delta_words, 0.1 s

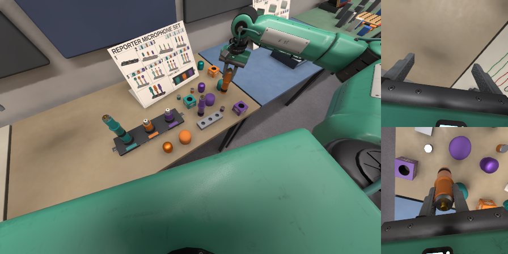R 180 400 514, 0 100 0, -87 0 50, 29. L -556 266 171, 0 100 -1, -58 -1 -82, 110. Base. Camera 565, 0 86 50, 100 0 0

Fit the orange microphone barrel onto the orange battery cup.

R left 37 up 26 near 10 ccw 8 close 10 L right 0 B500500500
